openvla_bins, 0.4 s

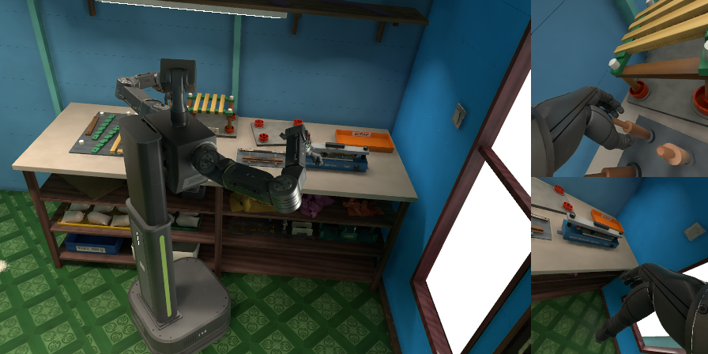R 166 -48 1617, -8 80 59, 78 -32 54, 81, tips 13 -10 103, 18 89 104, 3 90 105, -11 90 102, -24 88 86. L -542 -420 2276, -8 80 59, -52 47 -71, 38, tips 13 -13 105, 18 -64 105, 4 -64 105, -11 -64 102, -23 -66 92. Base. Camera 1184, 8 -80 -59

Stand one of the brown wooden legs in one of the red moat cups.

128 128 128 128 128 128 255 128 128 128 128 128 128 128 128 128 128 128 128 128 128 128 127 139 137 128 128 128 72 128 124 128 128 133 128 128 134 128 128 133 128 128 133 128 128 128 128
